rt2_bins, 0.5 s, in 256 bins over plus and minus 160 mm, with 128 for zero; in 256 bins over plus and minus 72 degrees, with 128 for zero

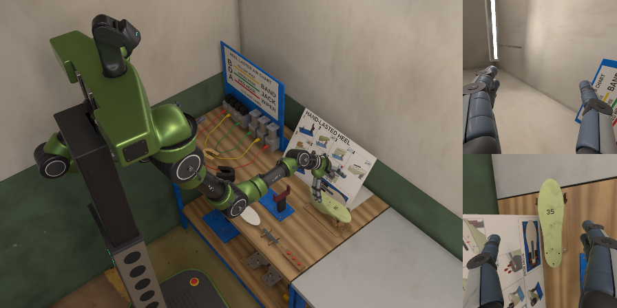R 707 -195 993, 26 -32 -91, -96 -12 -24, 126, tips 0 -75 146, 12 74 147, -12 74 147. L 313 221 1290, 78 0 63, 63 0 -78, 126, tips 0 75 146, 12 -74 147, -12 -74 147. Base. Camera -202 -1108 2506, 32 62 -72, 86 -51 -6

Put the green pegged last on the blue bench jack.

0 122 129 81 133 142 128 53 128 142 128 128 113 128 128 113 128 128 128 128 128 128 128 0 128 128 128 128 128 128 128 128 128 128 128 128
